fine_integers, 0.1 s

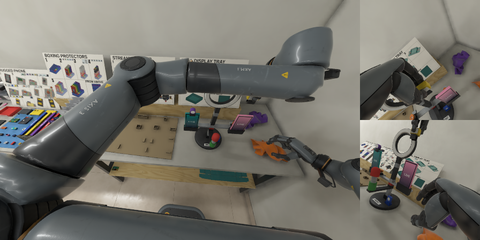R 433 -403 186, 32 49 -81, 82 28 49, 37, tips 17 20 123, 26 73 124, 6 73 125, -13 40 66. L 523 -240 416, 3 1 -100, -100 6 -3, 9, tips 16 -32 123, 24 -58 125, 6 -58 125, -14 -43 56. Head 6 50. Camera 127 7 708, 64 7 -77, 10 -99 0
43259,-40320,18597,16151,25132,9574,3666,1696,2007,12315,2594,7334,12434,560,7312,12468,-1311,4019,6641,52288,-23992,41598,-21373,22645,-186,939,1643,-3194,12317,2447,-5794,12487,560,-5774,12463,-1360,-4326,5612,1024,8729

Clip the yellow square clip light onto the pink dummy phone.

43257,-40268,18618,16144,25134,9571,3662,1631,1929,12337,2584,7324,12434,560,7391,12472,-1317,4005,6616,53169,-26059,38314,-21964,22127,-361,0,2280,-6892,10518,2249,-3716,11501,560,-3932,11444,-1341,-4335,5614,1020,8728
